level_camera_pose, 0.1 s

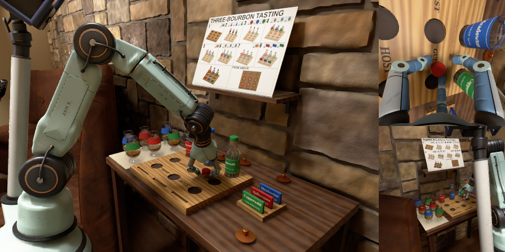R 58 429 870, 12 88 45, 95 -24 21, 47, tips 0 -32 146, 27 16 146, -27 16 147. Base. Camera 486, 0 29 96, 100 1 0
R515607468512588545595476521047t500500500i500500500m500500500 B500500500

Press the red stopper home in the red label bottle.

R515607467511590543595477522047i501499500m499499500
